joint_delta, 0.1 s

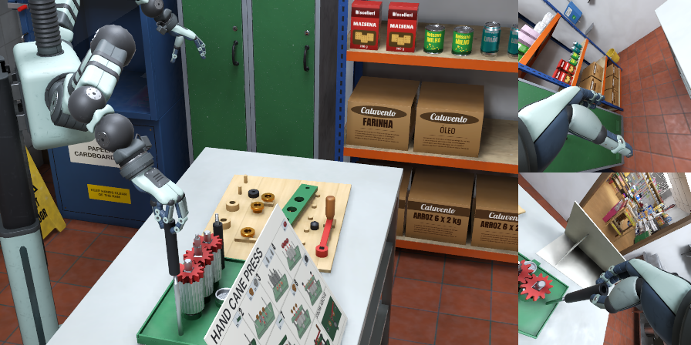R joints 157 39 -109 79 -64 -14 -3, 163 -733 281, -2 -3 -100, 67 -74 1, 15, tips 12 24 104, 20 52 105, 5 51 105, -8 36 47. L joints 151 53 44 118 60 0 -31, 490 275 246, 0 0 -100, -100 0 0, 81, tips 13 10 103, 18 -89 104, 3 -89 105, -11 -90 102. Torso joints 786. Base. Camera -88 -1901 1013, 31 83 -47, 93 -36 -3

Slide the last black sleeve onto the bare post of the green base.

R495500503506502504497486t500511497i500495499m500493497r500500500 L501501500501501500500500 B500500500
